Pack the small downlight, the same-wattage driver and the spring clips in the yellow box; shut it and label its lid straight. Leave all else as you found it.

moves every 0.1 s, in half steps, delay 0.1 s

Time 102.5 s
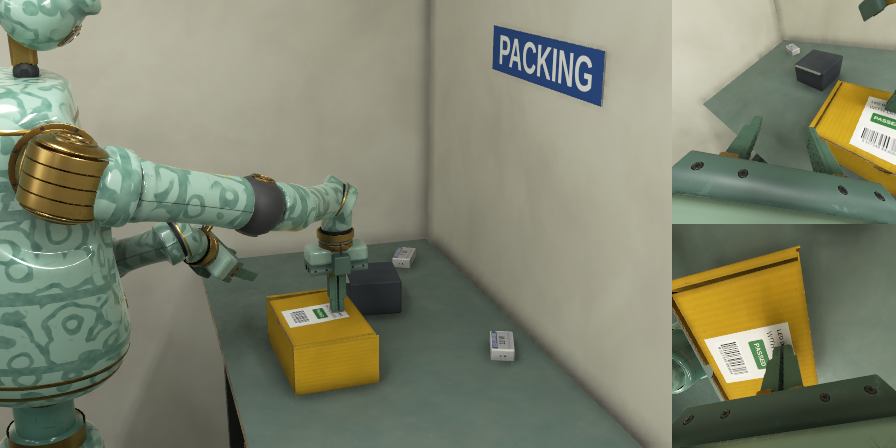C519 R497672634500600500596500529002e467599570 L451654654543552574565539435060e372647651

L471474610e456464587
L473476603e457460581
L482484566e473472552
Le490490518
hold
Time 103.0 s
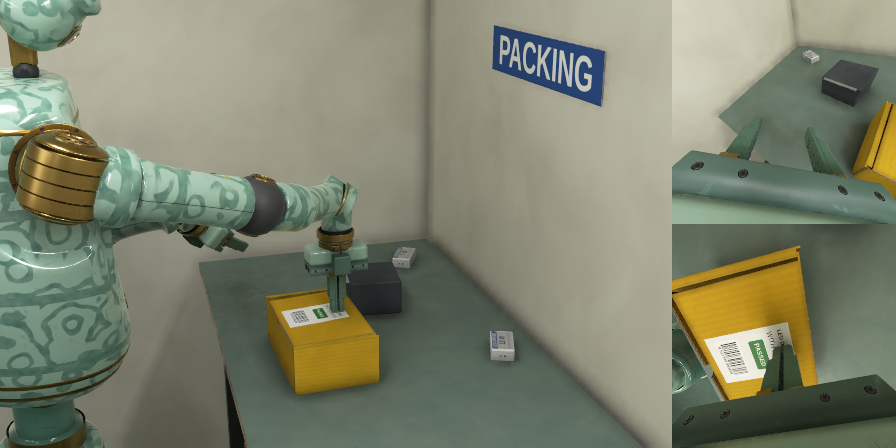C519 R497672634500600500596500529002e467599570 L445648677543552574565539435060e361639672

L500500498
hold
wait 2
L502502500
hold
L500500500
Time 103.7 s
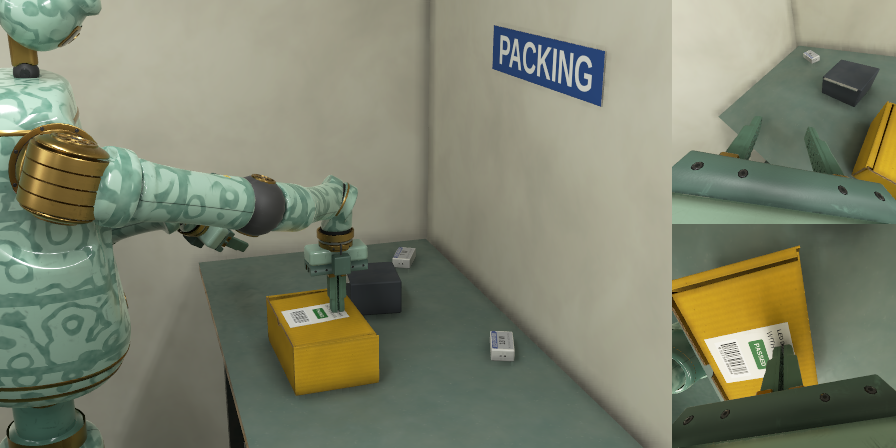C519 R497672634500600500596500529003e467599570 L445649677543552574565539435060e361639672

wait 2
R498496500
R493486496
R467486489
R444492482e537500450
R448504483
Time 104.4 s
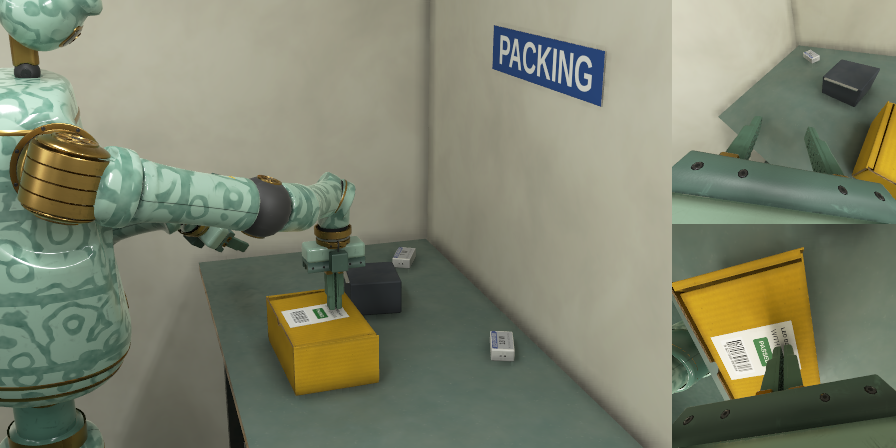C519 R492670633500600500596500529003e473599564 L445649677543552574565539435060e361639672

R467512489
R485514495
R496512499
hold
R498502500
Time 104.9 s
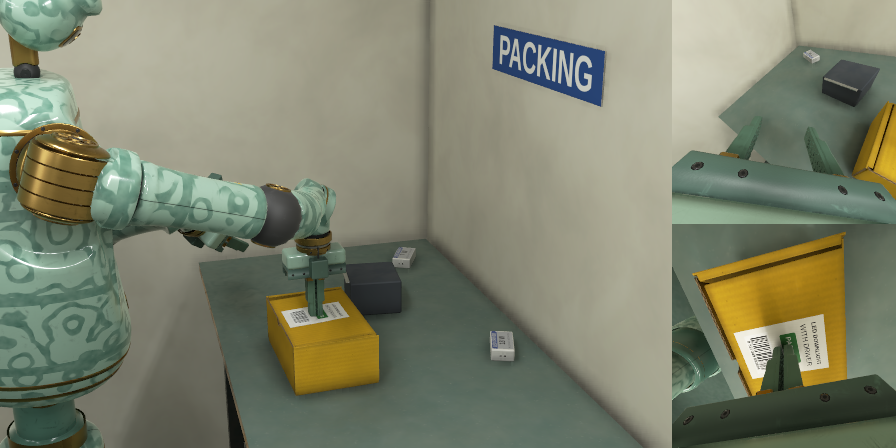C519 R487672631500600500596500529003e473600562 L445649677543552574565539435060e361639672

R498494500
R493486496
R469486490
R450492484
R456504487
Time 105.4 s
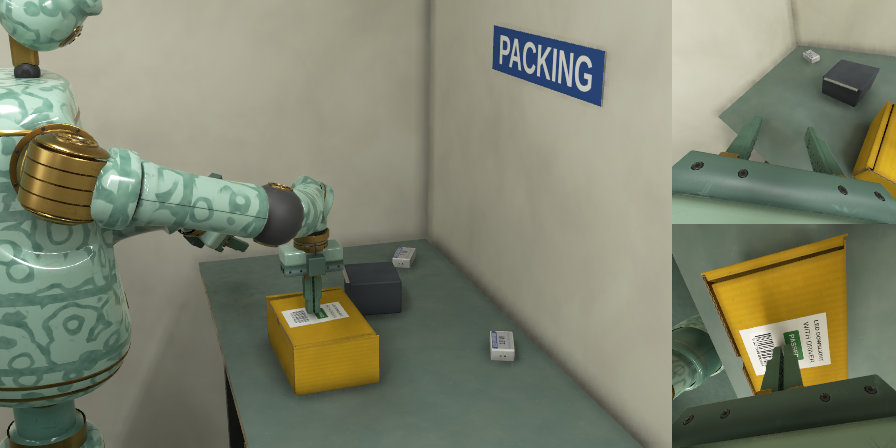C519 R484670630500600500596500529003e475600560 L445649677543552574565539435060e361639672

R473512492
R488514498
R496512499
hold
hold
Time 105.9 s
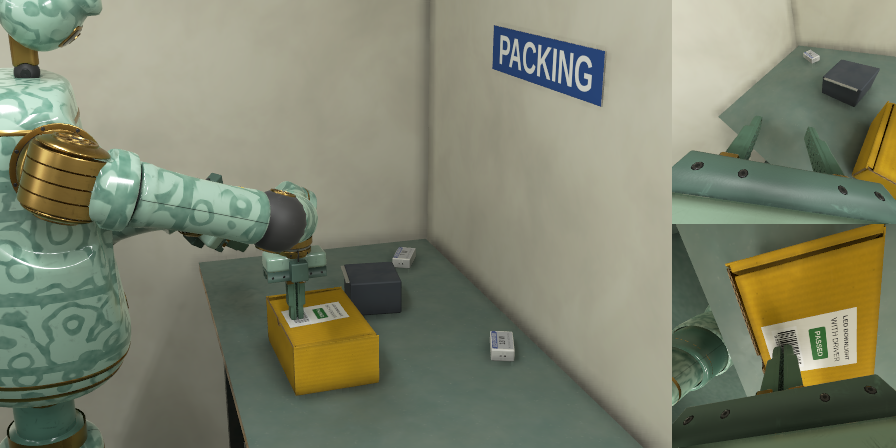C519 R478673628500600500596500529003e476601557 L445649677543552574565539435060e361639672

hold
R498486498
R498466498500500500505
R502446488
R507438475500500500514
R515450448
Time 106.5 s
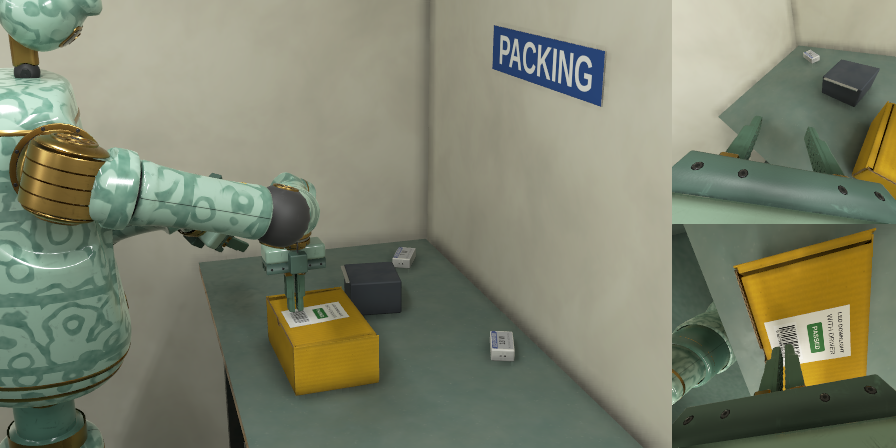C519 R478667627500600500596500529005e478598556 L445649677543552574565539435060e361639672

R520468424500500502514
R524480405
R527484397500500500514
R528488395
R526488395498500502514
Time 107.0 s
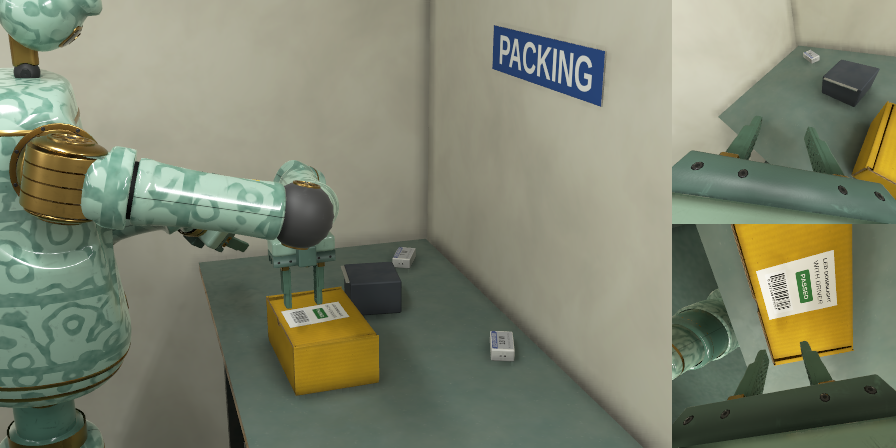C519 R483658605501600501596499529046e488592530 L445649677543552574565539435060e361639672

R526488393498500502500
R526488393498500500513
R528488393
R527488397500500500507
R521490417
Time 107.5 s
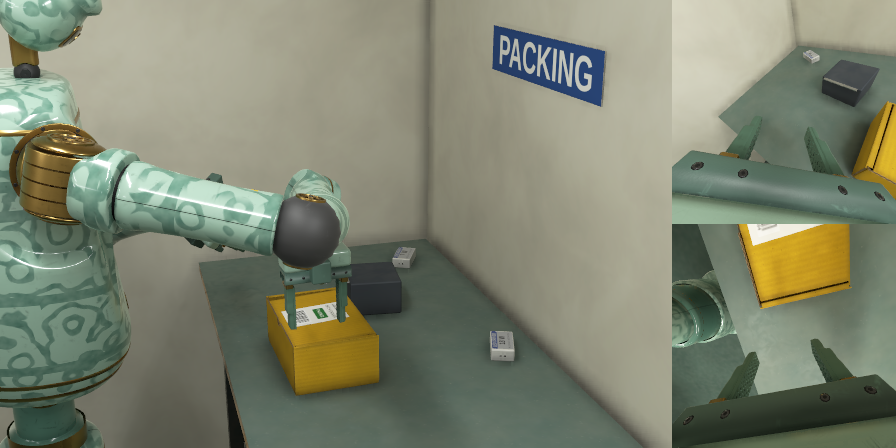C519 R490655578501600500596499529080e487589504 L445649677543552574565539435060e361639672

R515492438
R507496467498500502500
R502498488
hold
hold
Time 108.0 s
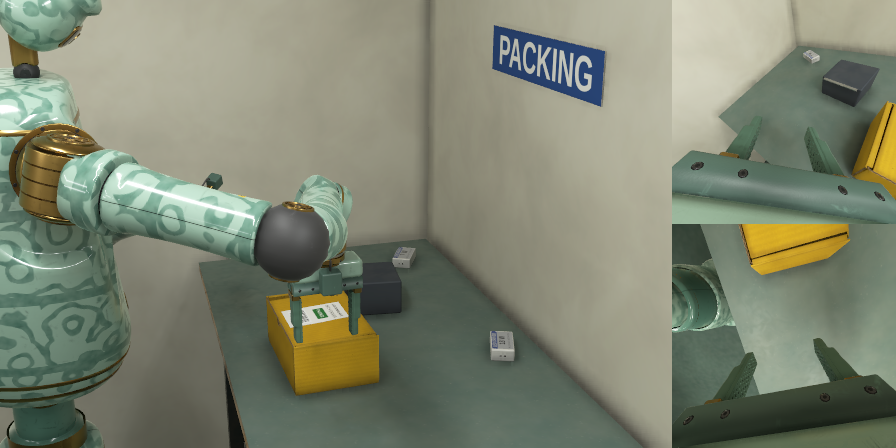C519 R493653567500600500596500529080e485587496 L445649677543552574565539435060e361639672

hold
hold
hold
hold
hold
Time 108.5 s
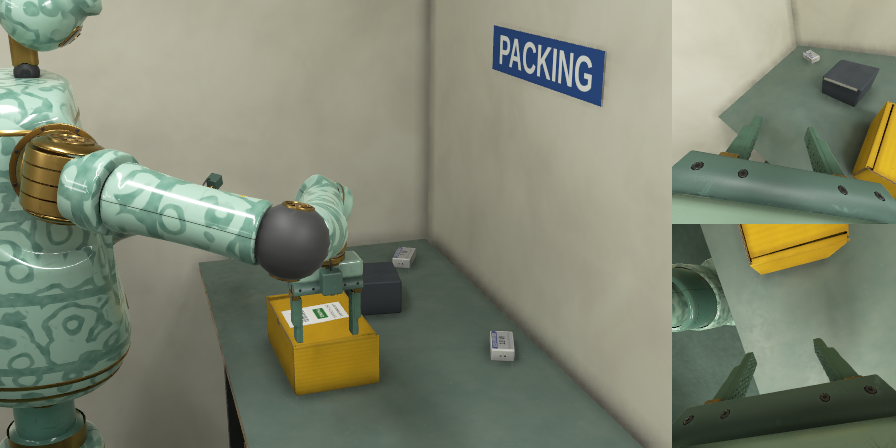C519 R493653567500600500596500529080e485587496 L445649677543552574565539435060e361639672

hold
hold
hold
hold
hold
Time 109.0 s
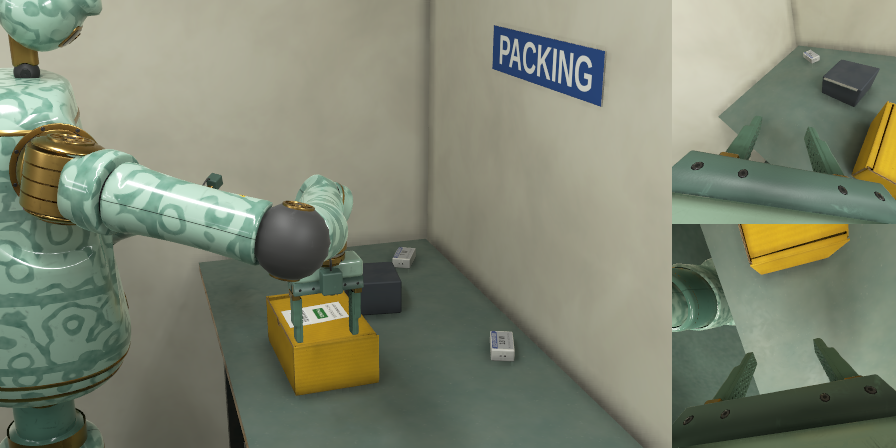C519 R493653567500600500596500529080e485587496 L445649677543552574565539435060e361639672

done
